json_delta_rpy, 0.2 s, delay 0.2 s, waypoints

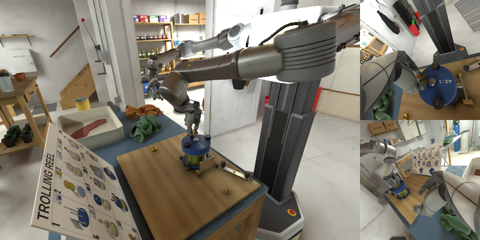R 537 -301 213, -41 71 -57, 87 50 0, 21, tips 14 25 134, 17 77 135, 7 47 80, -11 44 71. L 539 16 148, 3 -1 -100, 87 50 2, 9, tips 16 -33 134, 17 -67 135, 7 -48 68, -11 -47 60. Base. Camera 852 558 498, -39 -82 -43, -89 45 -4

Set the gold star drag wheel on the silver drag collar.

{"right": {"position": {"x": 0.2, "y": 0.3, "z": 0.3}, "rotation": {"roll": 0.3, "pitch": 0.7, "yaw": -0.4}, "grip": 0.19, "thumb": {"thumb_x": 0.4, "thumb_y": 0.2, "thumb_z": 0.0}, "index": {"index_x": -0.5, "index_y": 0.2, "index_z": -0.1}, "middle": {"middle_x": -0.1, "middle_y": 0.2, "middle_z": 0.3}, "ring": {"ring_x": 0.0, "ring_y": 0.1, "ring_z": -0.3}}, "left": {"position": {"x": -0.1, "y": -0.5, "z": -0.3}, "rotation": {"roll": -0.6, "pitch": -0.1, "yaw": 0.0}, "grip": 0.18, "thumb": {"thumb_x": -1.2, "thumb_y": 8.6, "thumb_z": -0.1}, "index": {"index_x": 0.0, "index_y": -9.8, "index_z": 0.0}, "middle": {"middle_x": 0.1, "middle_y": 1.0, "middle_z": 2.5}, "ring": {"ring_x": 0.0, "ring_y": 1.0, "ring_z": 2.5}}, "base": {"forward": -0.3, "left": 0.0, "turn_left": 0.0}}
